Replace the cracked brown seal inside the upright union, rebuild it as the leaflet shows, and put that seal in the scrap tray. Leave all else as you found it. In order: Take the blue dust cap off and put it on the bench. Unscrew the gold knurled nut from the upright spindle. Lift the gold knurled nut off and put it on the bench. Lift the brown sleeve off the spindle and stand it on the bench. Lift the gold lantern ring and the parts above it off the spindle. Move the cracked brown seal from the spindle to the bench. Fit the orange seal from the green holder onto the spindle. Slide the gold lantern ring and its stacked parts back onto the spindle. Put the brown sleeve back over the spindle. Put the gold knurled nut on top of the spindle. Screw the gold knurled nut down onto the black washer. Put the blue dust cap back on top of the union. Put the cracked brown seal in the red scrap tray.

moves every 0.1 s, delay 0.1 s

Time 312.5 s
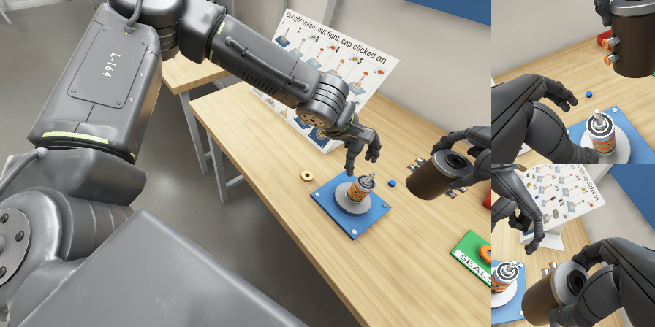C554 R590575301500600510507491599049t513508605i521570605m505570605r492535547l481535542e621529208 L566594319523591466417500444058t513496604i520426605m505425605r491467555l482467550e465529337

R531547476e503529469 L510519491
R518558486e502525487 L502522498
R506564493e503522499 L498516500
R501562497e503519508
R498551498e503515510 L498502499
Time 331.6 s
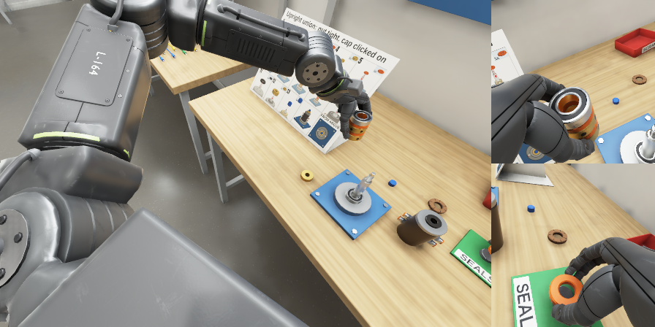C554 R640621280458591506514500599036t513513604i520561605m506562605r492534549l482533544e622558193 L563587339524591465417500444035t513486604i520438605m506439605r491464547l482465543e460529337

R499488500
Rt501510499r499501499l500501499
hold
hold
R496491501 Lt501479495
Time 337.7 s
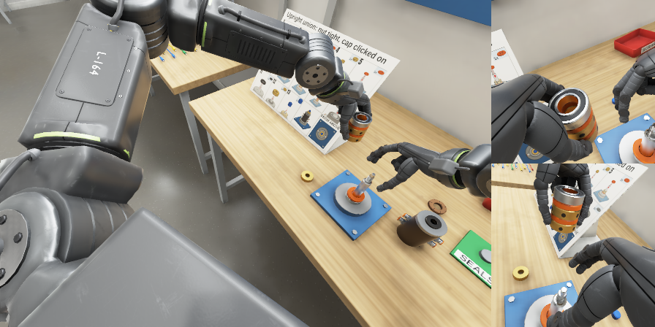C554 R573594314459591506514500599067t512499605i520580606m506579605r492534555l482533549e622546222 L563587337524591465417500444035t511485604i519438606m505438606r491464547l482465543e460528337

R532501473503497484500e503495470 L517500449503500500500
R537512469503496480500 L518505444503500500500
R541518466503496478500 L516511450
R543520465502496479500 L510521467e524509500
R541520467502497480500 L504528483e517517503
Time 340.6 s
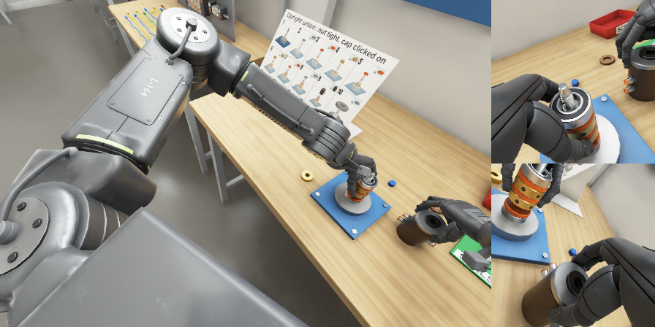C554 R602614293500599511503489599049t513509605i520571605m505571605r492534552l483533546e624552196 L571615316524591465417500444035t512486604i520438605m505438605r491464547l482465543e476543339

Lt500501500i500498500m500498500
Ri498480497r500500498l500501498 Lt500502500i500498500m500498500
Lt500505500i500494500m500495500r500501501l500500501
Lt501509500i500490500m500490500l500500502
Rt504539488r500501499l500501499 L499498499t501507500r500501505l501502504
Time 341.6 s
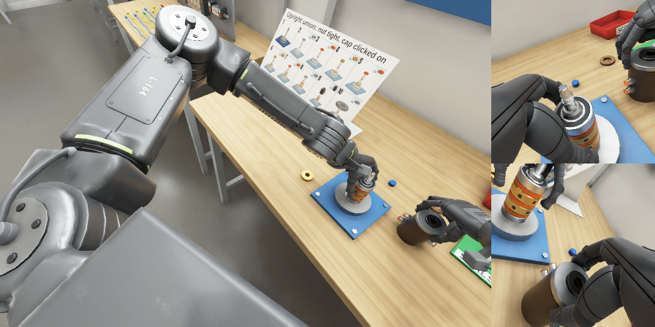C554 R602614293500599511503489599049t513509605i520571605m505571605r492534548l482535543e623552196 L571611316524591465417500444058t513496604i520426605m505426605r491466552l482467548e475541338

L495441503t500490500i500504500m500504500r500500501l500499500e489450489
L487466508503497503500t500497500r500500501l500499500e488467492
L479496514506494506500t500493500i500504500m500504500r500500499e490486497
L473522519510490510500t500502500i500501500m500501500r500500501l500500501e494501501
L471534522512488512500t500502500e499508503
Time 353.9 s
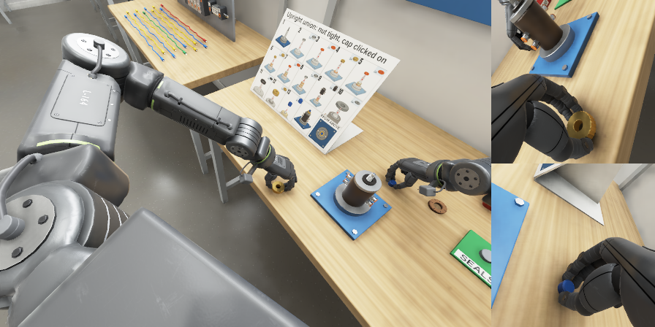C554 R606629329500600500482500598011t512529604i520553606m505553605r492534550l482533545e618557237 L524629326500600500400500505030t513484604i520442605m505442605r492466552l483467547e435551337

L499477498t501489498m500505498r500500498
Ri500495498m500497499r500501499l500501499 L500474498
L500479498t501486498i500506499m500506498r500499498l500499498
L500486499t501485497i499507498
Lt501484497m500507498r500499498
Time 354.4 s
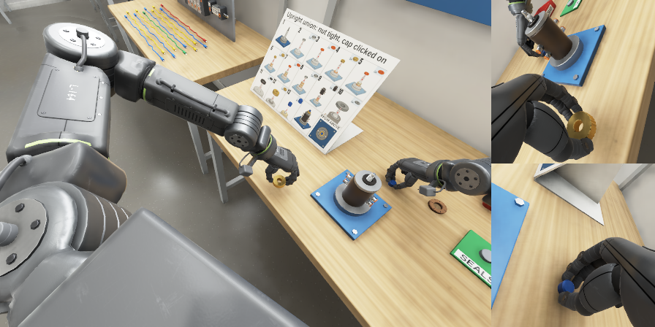C554 R606629329500600500482500598011t512528604i520552605m505552605r492534548l482535544e618557237 L524620326500600500400500505029t513484604i520442605m505442605r492466549l482466544e433546336

Rt502509497r500501499 Li499508498l500499499
Lr500499499
hold
Rr499501499l500500499
R499497499t501509497i499494498 L503497498500497500500
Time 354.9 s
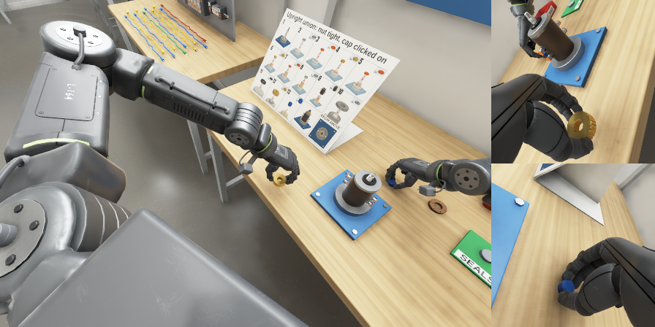C554 R606629329500600500482500598011t513529604i521553605m505552605r492535547l482535543e618557237 L524619326500600500400500505029t513484604i520442605m506442605r492465547l482465543e433546336

R499493499m500496498 L507494497500494500500
R500487500500501500500 L514488496500489500500
R500481500500503500500t502510497e501487500 L520484494500484500500e519497506
R501470501500505500500e500481499 L525479493501480500500
R501460501500507500500e501475499 L527477493501477499500
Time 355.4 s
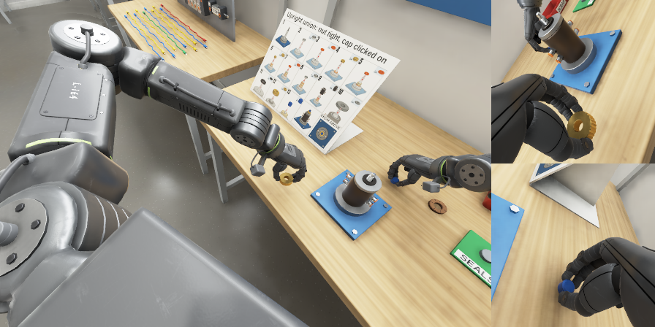C554 R606625329500600500484500599011t513529604i521552605m505552604r491536546l481535542e618555237 L529616325500600500400500491029t513484604i520442605m506442605r492465547l482465543e436546337

R501451502500508500500 L528476492501477499500
R500447502500509500500 L528477492500476499500
R500446502500509500500t502511496 L529477492500476500500
R501446502500510500500i498494498 L529477493500476500500
R501446502500510500500 L529476493501477500500
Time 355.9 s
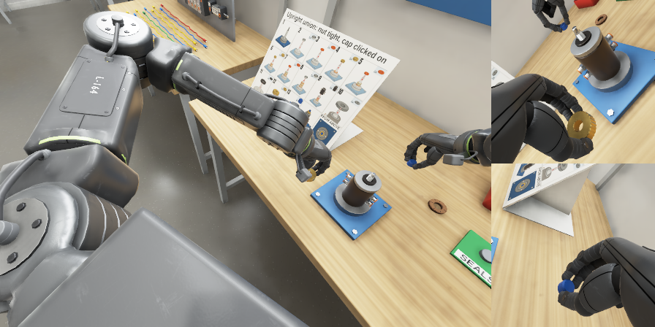C554 R607604330500600500496500600010t513529604i521553605m505552604r491536546l481535542e619544235 L541606322500600500409500458029t513484604i520442605m506442605r492465547l482465543e449544340

R501447502500509500500t501511497e496474500 L528476492501477500500e545484498
R500448502500509500500e494474501 L528476492501477500500e550474493
R500450502500508500500e494475502 L528477492501476500500e550465488
R500459501500507500500 L528477493501476500500e549462483
R500470501500505500500 L527478493501476500500e547463479
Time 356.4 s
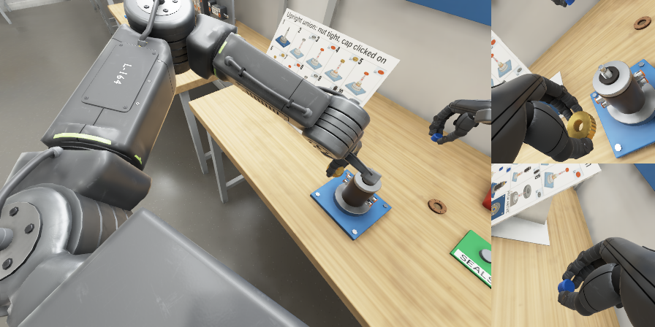C554 R607583331500600500510500600011t513529604i520553605m505552604r491536546l481535542e617533234 L553597319499600501429500430029t513484604i520442605m506442605r492465547l482465543e469535338

R499483500500503500500 L525480494501477500500e543467477
R499492500 L521483494501477500500e539470475
L517486495501477499500e535474475
L515489495501477499500e533476473
L520493494500481499500e535479470
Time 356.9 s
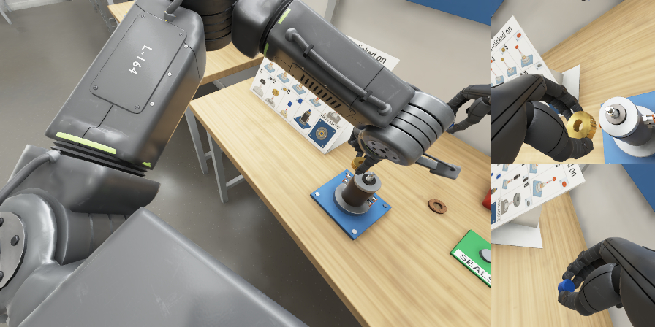C554 R607577332500600500513500599011t513529604i520553605m505552604r491536546l481535542e616530234 L563589317499600501457500410029t513484604i520442605m506442605r492465547l482465543e487521329

L525498493500486500500e537482467
L522506494500492500500e531487471
L513512497e522492479
L504511499e511496489
hold
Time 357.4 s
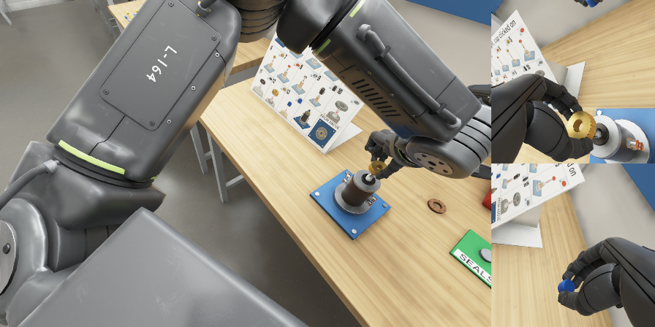C554 R607577332500600500513500599011t513529604i520553605m505552604r491536546l481535542e615530234 L571591315498600501472500404029t513484604i520442605m506442605r492465547l482465543e500514317

hold
L498499500
hold
hold
hold
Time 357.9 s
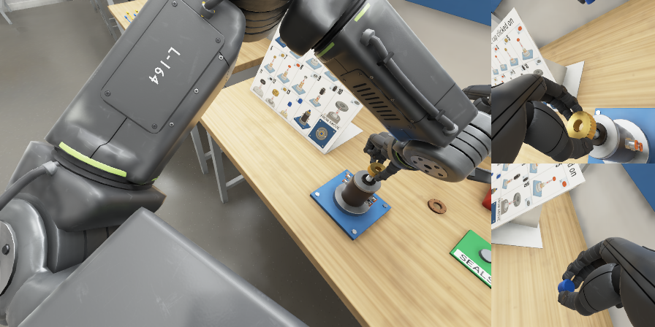C554 R607577332500600500513500599011t513529604i520553605m505552604r491536546l481535542e616530234 L571592315499600501472500404029t513484604i520442605m506442605r492465547l482465543e501513316

hold
L497499501t502484497m499508497r499499499
hold
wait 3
L499503499
L498508499
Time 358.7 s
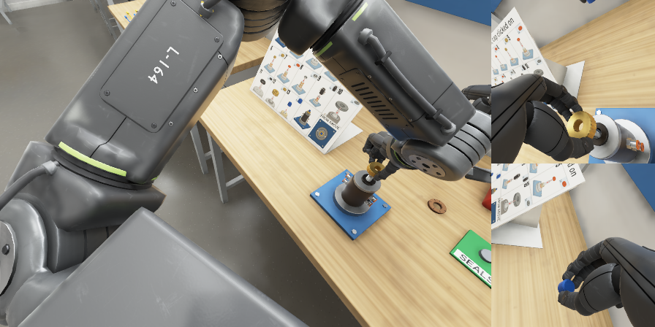C554 R607577332500600500513500599011t513529604i520553605m505552604r491536546l481535542e616530234 L571592316499600501472500404029t513484605i520442605m505443605r491464547l482465543e501513316

L498511499
L498512499t501488498i499506499m500505498
L498512499t500496500i500502500m500502500
L498511499t500501500i500499500m500499500e504511504
Lt500501500i500499500m500499500e502510504
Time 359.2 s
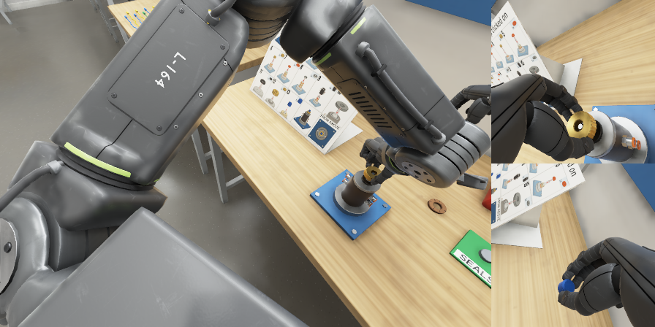C554 R607577332500600500513500599011t513529604i520553605m505552604r491536546l481535542e616530234 L571597316499600501472500404030t513484605i520441605m505442605r491464547l482465543e502516316

Lt500501500i500498500m500498500
Lt500502500i500498500m500498500
L499500500t500505500i500494500m500493500r500501501l500501501
Li500493500m500492500l500500502
Lt500502500r500500504l500502504
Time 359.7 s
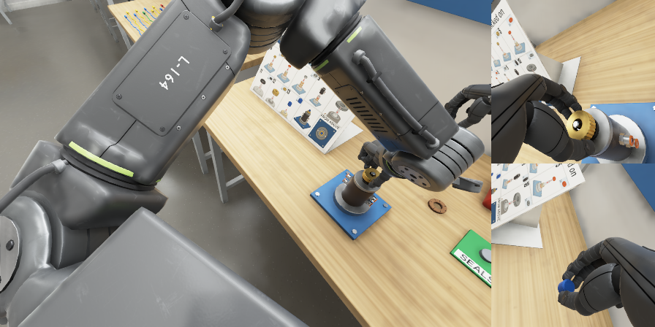C554 R607577332500600500513500599011t513529604i520553605m505552604r491536546l481535542e616530234 L571598315499600501472500404037t513487605i520438606m505438605r491464547l482465543e502517317

Rt500511496i500493498m499497499 Lr500501503l500501502
Lt499499500r500501506l501502503
Ll501501503
hold
L499499501r500500502
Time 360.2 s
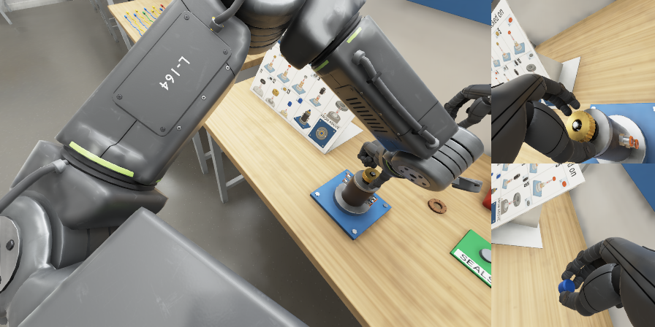C554 R607577332500600500513500599010t512530604i521553605m505552605r491536546l481535542e616530234 L571598316499600501472500404044t513489605i520432606m505432605r491466553l482467548e502518317

L500499505500499499500l500500501
L496499510
L489499516
L487499521
Rt503510497 L492500526
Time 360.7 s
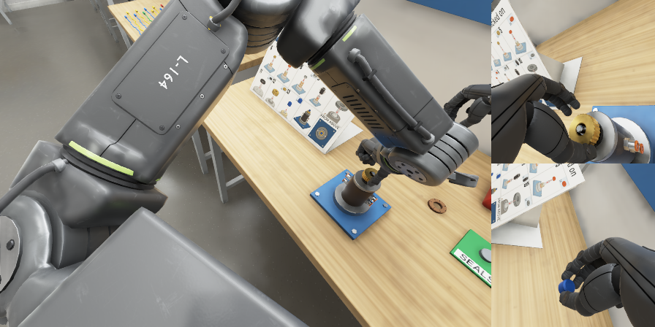C554 R607577332500600500513500599010t511530604i521553605m504552605r491536546l481535542e616530234 L570598318499600501473500404048t513493605i520432606m505432605r491466555l482468550e501518319

L504500526t500493500
L516500520t501491500
L524500508t504491500e515509494
L526500493t506492500e520510491
L519500480500500499500t507497500e518512493
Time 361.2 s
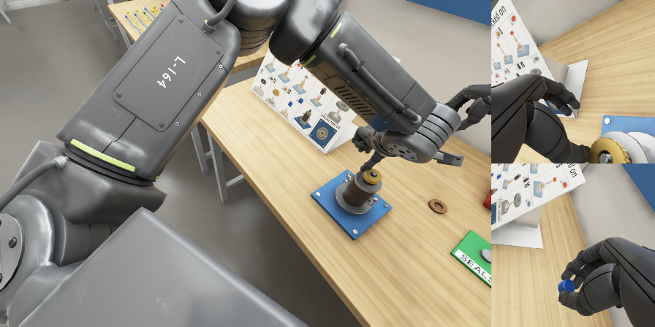C554 R607577332500600500513500599010t513529604i521553605m504552605r491536546l481535542e616530234 L572598327499600500473500404043t508488604i520432606m505432605r491466555l482468550e500520321

L508500472t507501500e511511497
L493500473t505506500e503501498
L481501478t502510501e496492499
L473501491t498513501e489489503
L471501504t494513501
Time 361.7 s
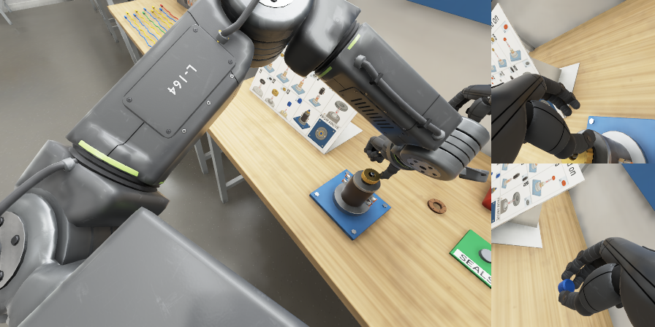C554 R607577332500600500513500599010t513529604i521553605m504552605r491536546l481535542e615530234 L575598319500600500473500404035t521480603i520432606m505432605r491466555l482468550e503521319

L477500518t490509500
L488500526t489501500
L503500526t490495500
L517500520t494493500
L524500507t499492500m501500500
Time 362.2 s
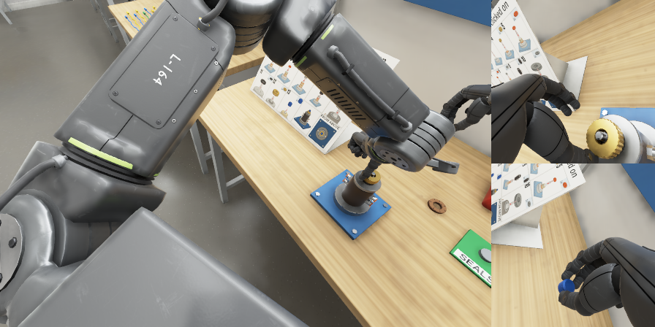C554 R607577332500600500513500599010t513529604i521553605m504552605r491536546l481535542e616530234 L569599325500600500473500404052t510497604i520432606m505432605r491466555l482468550e498520323

Ri498492498 L525500493t503493501
L518500481t507495501
L508500472t510500501
L494501471t510506501
L481501476t508514502e497491498
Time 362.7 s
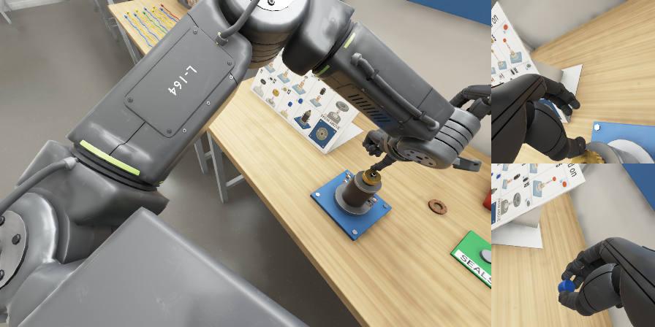C554 R607577331500600500513500599010t513529604i521553605m504552605r491536546l481535542e616530233 L577599323500600500473500404031t508476603i520432606m506432605r491466555l482468550e503523319

L472502489t501518502e489490503
L470501504t495519502
L476501518t493513500
L489500526t492504500
L504500526t492498500
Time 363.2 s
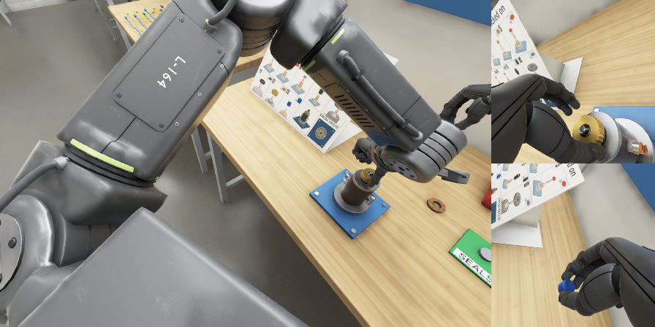C554 R607577332500600500513500599010t513529604i521553605m504552605r491536546l481535542e615530235 L569599320500600501473501404053t518498605i520432606m506432605r491466555l482468550e499519322

L517500519t494493500
L524500507t498490500
L525500493t504489501
L519500481t509491501
L509501471t514496501
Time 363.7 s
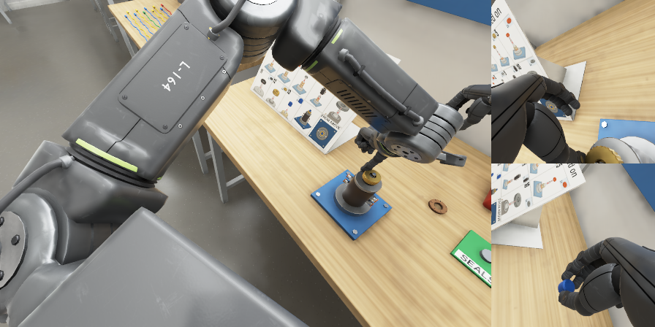C554 R607577332500600500513500599010t513529604i521553605m504552605r491536546l481535542e616530234 L574599327500600500473500404045t500490603i520432606m506432605r491466555l482468550e501523321

L495501470t514504501
L482501475t510511502e498491497
L473501488t503517503e489489503
L470501504t497517502e484491508
L476501518t493512501
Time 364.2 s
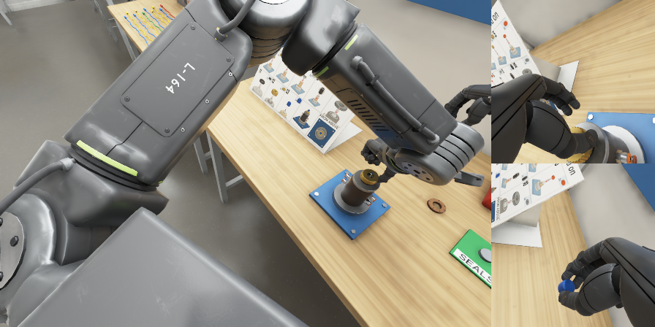C554 R607577332500600500513500599010t513529604i521553605m504552605r491536546l481535542e615530234 L573599318500600501473501404039t523484604i520432606m506432605r491466555l482468550e502521319

L488501527t491504500
Ri498491497m501497499 L503501526t490497500
L517500520t492491500
L525500507t498488500
L526500493t503488500
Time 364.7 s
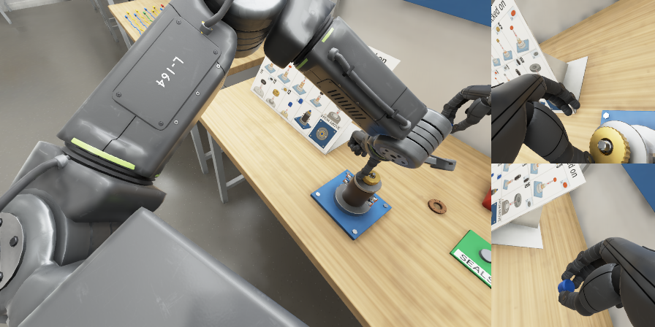C554 R608577332500600500513500599010t512529604i521552605m505552605r491536546l481535542e616530234 L570600326500600500473500404055t508499604i520432606m506432605r491466555l482468550e499521323

L519500480t509491501
L508500471t512497501
L495501471t512504502
L482501476t508511502e497492498
L473501489t502516502e489490503
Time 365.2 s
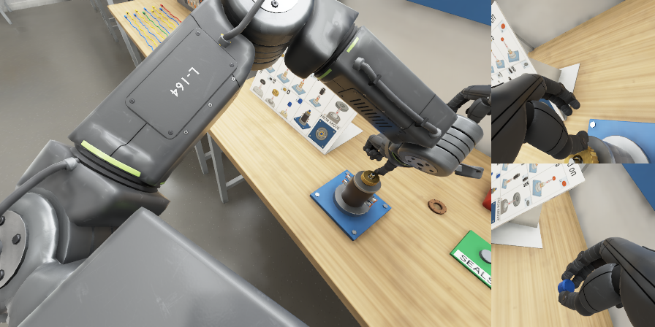C554 R607577331500600500513500599010t512529604i521552605m506552605r491536546l481535542e615530233 L576600321500600500473500404030t516475602i520432606m506432605r491466555l482468550e504523319

L470501504t496516502e483491508
L476501517t494512501
L488500526t492504500
L503500526t492497500
L517500521t491490500
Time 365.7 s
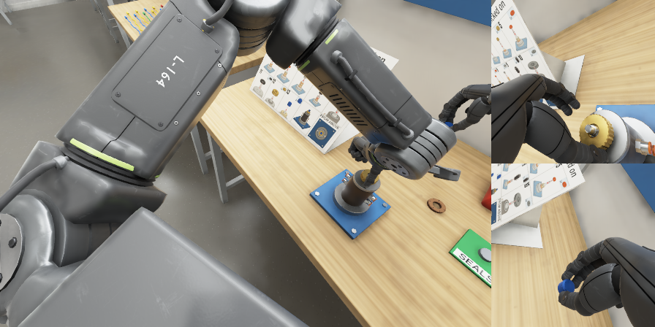C554 R607577332500600500513500599010t512529604i521552605m506552605r491536546l481535542e616530235 L568600323500600500473500404058t517503604i520432606m506432605r491466555l482468550e498521323

L525500509t495486500
Rt503510497 L527500495t502485500
L520500481t508488501
L509500471t513494501
L495500470t513502502
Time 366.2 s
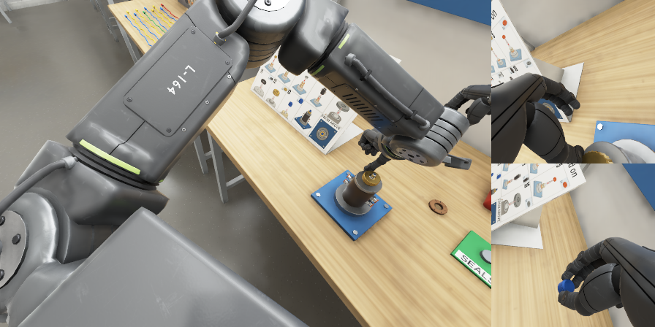C554 R607577332500600500513500599011t513529604i521552605m506552605r491536546l481535542e616530233 L576600325500600500472500404037t503482602i520432606m506432605r491466555l482468550e503524320

L482501475t511511502e497491498
L477502481t507519504e494491500
L479502485t500526504
L485502486t495534505
Lt491541506
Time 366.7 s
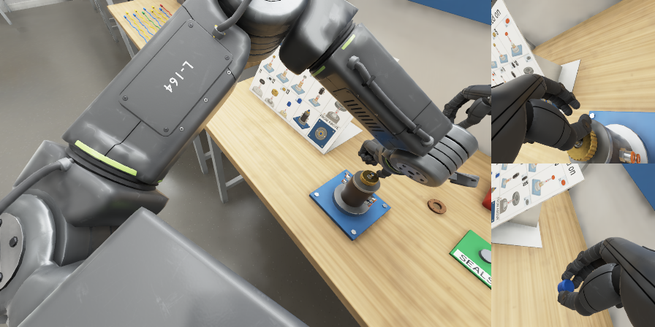C554 R607577331500600500513500599011t513529604i521552605m506552605r491536546l481535542e615530233 L572600318501600501473501404018t527463598i520432606m506432605r491466555l482468550e501520318

Lt487548505
Lt482552503
Lt482532496
Lt493493500
Lt499479503
